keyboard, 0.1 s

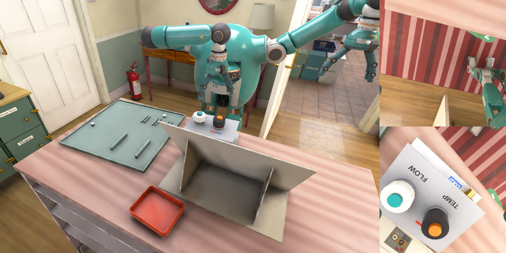R 113 407 776, 1 100 0, 91 -1 42, 126, tips 0 -75 146, 12 74 147, -12 74 147. L 552 280 688, 0 100 0, -96 0 27, 126, tips 0 75 145, 12 -74 147, -12 -74 147. Base. Camera 1460, 1 60 80, 100 -1 0

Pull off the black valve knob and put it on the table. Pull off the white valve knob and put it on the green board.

R> a11 r1 s3 q5 l1
